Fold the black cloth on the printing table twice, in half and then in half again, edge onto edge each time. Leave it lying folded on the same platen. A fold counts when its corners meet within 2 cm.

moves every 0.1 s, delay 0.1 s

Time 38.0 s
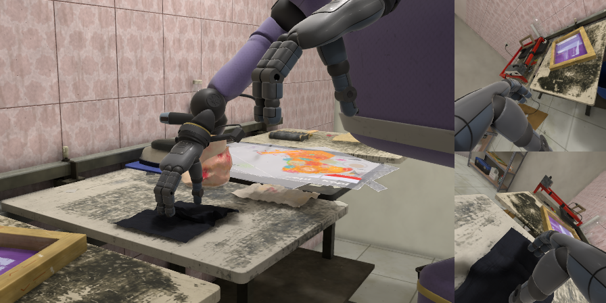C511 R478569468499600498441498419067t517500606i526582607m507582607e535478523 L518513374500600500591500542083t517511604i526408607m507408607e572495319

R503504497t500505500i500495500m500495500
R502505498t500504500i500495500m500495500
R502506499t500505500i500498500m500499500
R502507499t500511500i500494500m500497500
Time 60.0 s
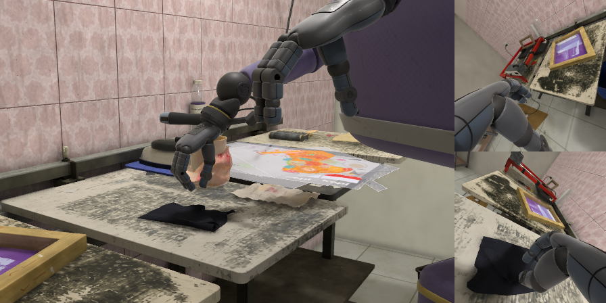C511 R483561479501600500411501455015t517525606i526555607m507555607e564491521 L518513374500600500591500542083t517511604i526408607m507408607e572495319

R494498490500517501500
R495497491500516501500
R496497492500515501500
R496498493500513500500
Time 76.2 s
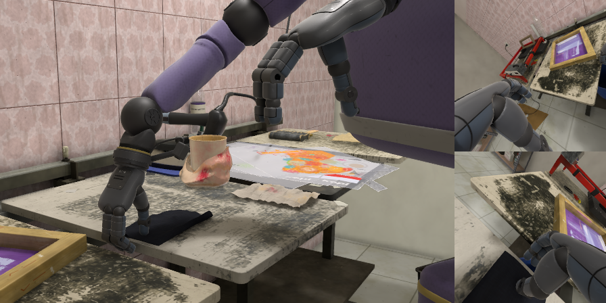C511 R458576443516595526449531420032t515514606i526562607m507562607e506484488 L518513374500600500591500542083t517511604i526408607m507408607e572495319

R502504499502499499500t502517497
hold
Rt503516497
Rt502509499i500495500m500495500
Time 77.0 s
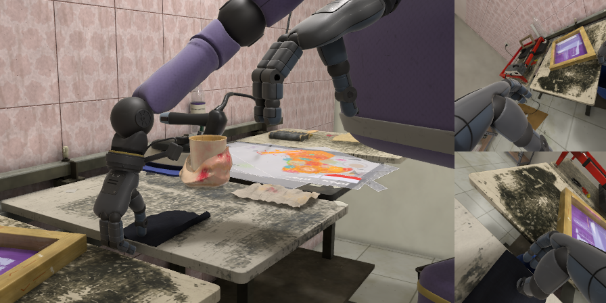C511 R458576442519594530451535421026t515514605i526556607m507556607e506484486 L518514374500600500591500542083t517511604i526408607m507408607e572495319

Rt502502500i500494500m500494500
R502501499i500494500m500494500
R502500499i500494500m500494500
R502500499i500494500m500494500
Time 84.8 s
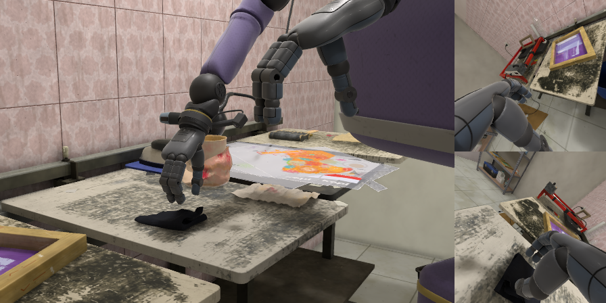C511 R480563462500600499446500416040t517514605i526569607m507569607e523467523 L518513374500600500591500542083t517511604i526408607m507408607e572495319

R504513492t500496500i500502500m500502500
R504515500
R504515504
R504512504500500501500
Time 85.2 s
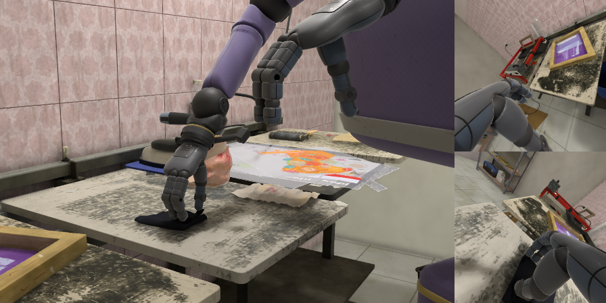C511 R481570461500600499446500416045t517510605i526571607m507571607e523472520 L518513374500600500591500542083t517511604i526408607m507408607e572495319

R503509503
R503507501
hold
hold
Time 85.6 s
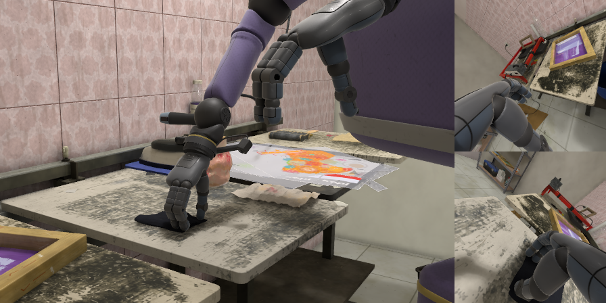C511 R481573462500600499446499416046t517509605i526571606m507571606e522473519 L518513374500600500591500542083t517511604i526408607m507408607e572495319

R502497500
R502493500
R501486500
R501479499
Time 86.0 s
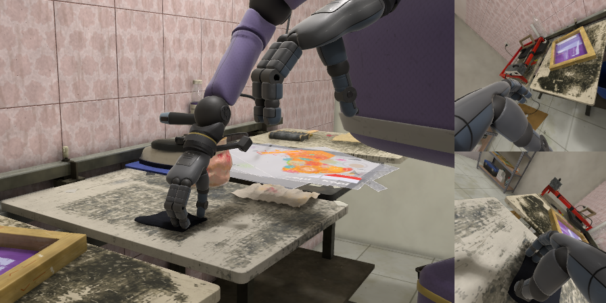C511 R481571462500600500446499416046t517509605i526571606m507571606e523472520 L518514374500600500591500542083t517511604i526408607m507408607e572495319

R502474499
R502473499
R502482499
hold
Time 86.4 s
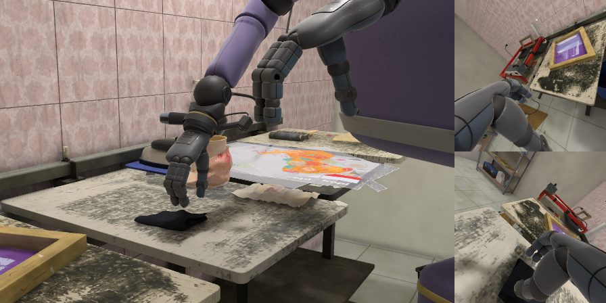C511 R481561462500600500446500416046t517509605i526571606m507571606e525466524 L518513374500600500591500542083t517511604i526408607m507408607e572495319

hold
hold
R504491497500502500500t500489500i500512500m500512500
R507484495500505500500t500480499i500521500m500521500
R509481495500507500500m500518500
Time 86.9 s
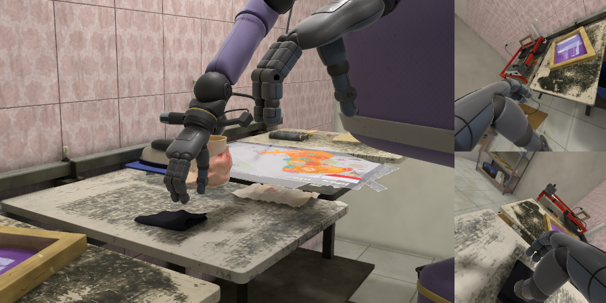C511 R482559461500600500444500417057t517504606i526577607m507577607e527466526 L518514374500600500591500542083t517511604i526408607m507408607e572495319

R509480494500508500500t500489498m500511499
R508479494501507500500
R508479494501507500500
R508479494500507500500m500501500
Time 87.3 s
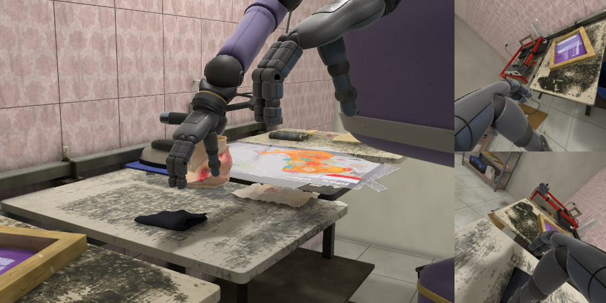C511 R485551459500600500435500424083t517490604i526591606m507591606e531463529 L518513374500600500591500542083t517511604i526408607m507408607e572495319

R509480494500507500500e500490504
R509480494500508500500
R509480494500508500500
R508481495500507500500
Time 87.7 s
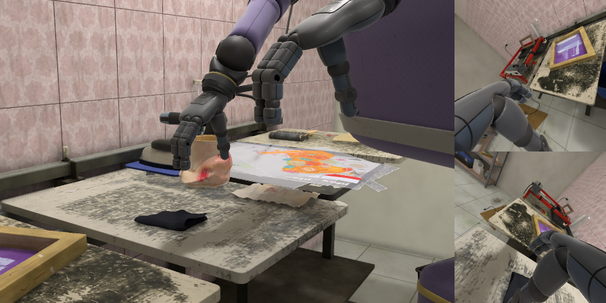C511 R488542456500600501427500432083t517489604i526592606m507592606e532459531 L518514374500600500591500542083t517511604i526408607m507408607e572495319

R507485496500505500500
R505490498500503500500
hold
hold
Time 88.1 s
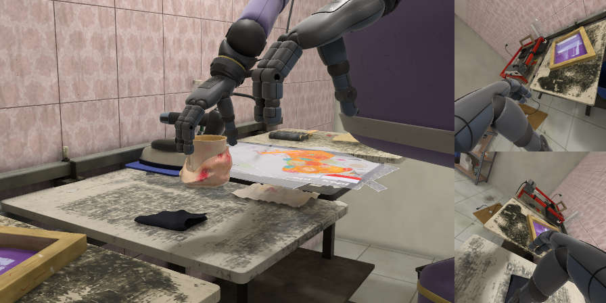C511 R490537455500600500422500437083t517489604i526592606m507592606e531457531 L518513374500600500591500542083t517511604i526408607m507408607e572495319

hold
hold
hold
hold
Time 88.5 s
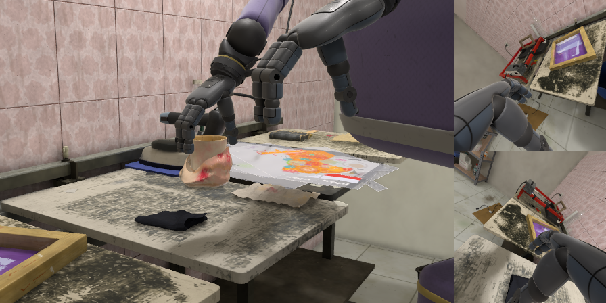C511 R490537455500600500422500437083t517489604i526592606m507592606e531457531 L518513374500600500591500542083t517511604i526408607m507408607e572495319

hold
hold
hold
hold
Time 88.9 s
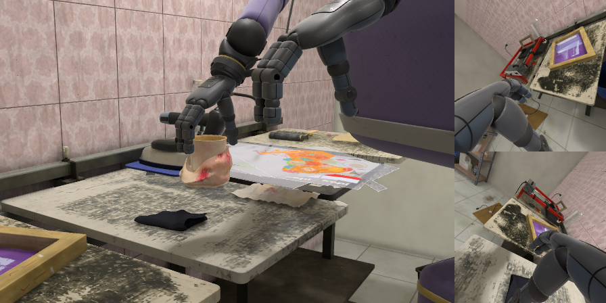C511 R490537455500600500422500437083t517489604i526592606m507592606e531457531 L518513374500600500591500542083t517511604i526408607m507408607e572495319

done
